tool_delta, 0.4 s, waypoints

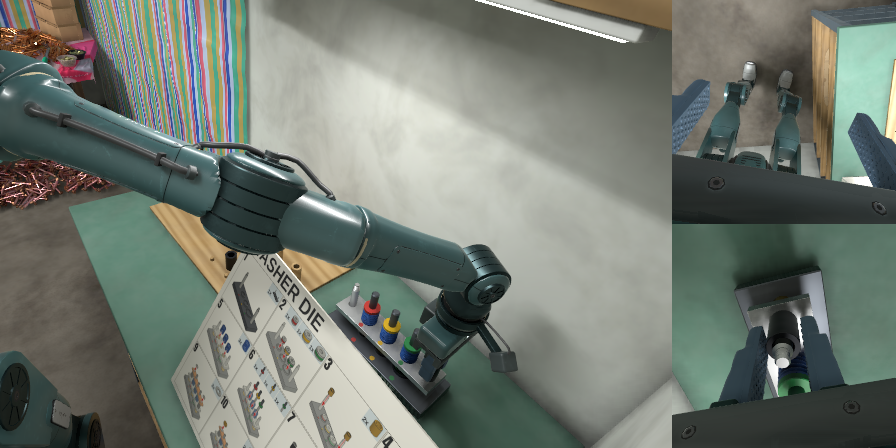R 225 554 366, 0 100 0, -75 0 -66, 27. L -684 199 700, 0 100 0, 94 0 33, 110. Base. Camera 637, 8 62 78, 99 -12 0

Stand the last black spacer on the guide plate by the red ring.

R500500493500500500507 L500500500 B500500500
